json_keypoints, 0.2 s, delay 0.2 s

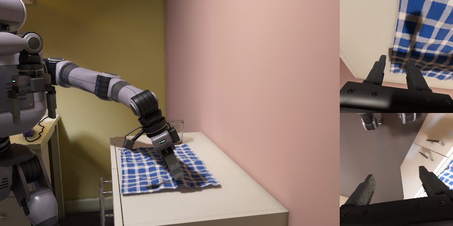R 341 23 1004, 0 0 -100, 0 100 0, 94. L 671 263 860, 25 32 -92, -79 62 0, 45. Camera 1301 -401 1207, -69 70 -20, 72 70 -1
{"right": {"points": [340.5, 22.6, 1124.3, 340.7, -34.3, 1004.3, 340.5, 79.7, 1004.3]}, "left": {"points": [641.3, 224.4, 970.1, 645.2, 282.6, 860.3, 696.3, 242.7, 860.1]}}

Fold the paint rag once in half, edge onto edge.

{"right": {"points": [340.5, 22.7, 1124.3, 340.6, -34.2, 1004.2, 340.5, 79.8, 1004.3]}, "left": {"points": [641.9, 226.1, 967.1, 645.3, 285.2, 857.4, 698.7, 243.5, 857.5]}}
